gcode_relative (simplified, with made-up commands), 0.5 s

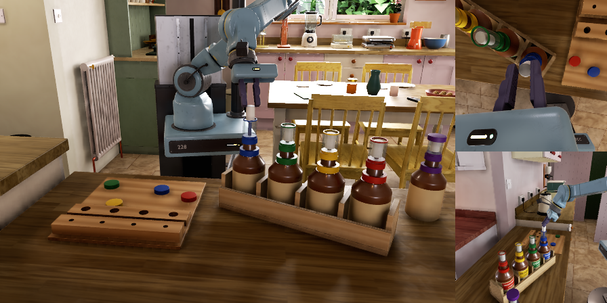R 596 99 266, 57 1 -82, 4 -100 1, 19. Base. Camera 1453 -63 464, -93 13 -35, 13 99 1

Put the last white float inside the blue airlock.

G91 G1 X0.9 Y-0.5 Z-22.9 A0.0 B0.0 C0.0 S16.2
